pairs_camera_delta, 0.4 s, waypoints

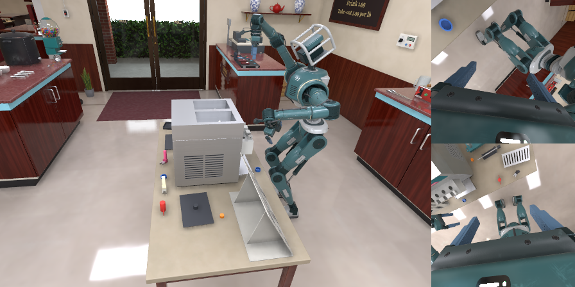R 245 -572 1604, -4 85 52, 5 -52 86, 110. L 344 -57 1427, 37 40 84, 50 -85 18, 110. Base. Camera 944, 3 -85 -52

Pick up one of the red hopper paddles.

R: position x=+0 y=+0 z=+0 | L: position x=+14 y=+14 z=+116 rotation rx=+16.0 ry=+12.2 rz=+13.7
